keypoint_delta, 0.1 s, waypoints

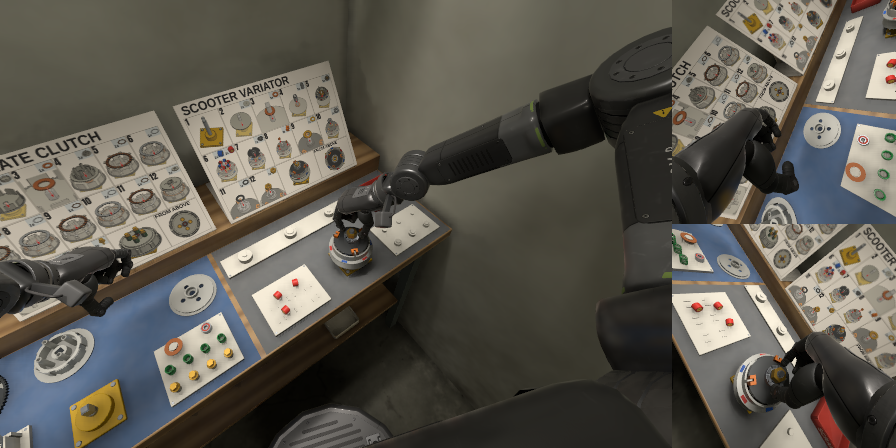R 39 550 441, 0 100 0, -91 0 42, 19, tips 15 23 124, 15 70 125, 7 43 73, -10 40 66, -21 39 59. L -401 504 261, 0 100 0, -8 0 -100, 26, tips 16 -18 106, 16 -75 107, 6 -43 74, -10 -40 66, -22 -39 60. Base. Head -15 50. Camera 666, 0 77 64, 100 0 0

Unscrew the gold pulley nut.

R494498509496500501504500498t500500500i500499500m500500501r500500499l501500499 L499500500501501496501501505t500499500i500500500m500500500r500501500l501500499 B500500500 E500500
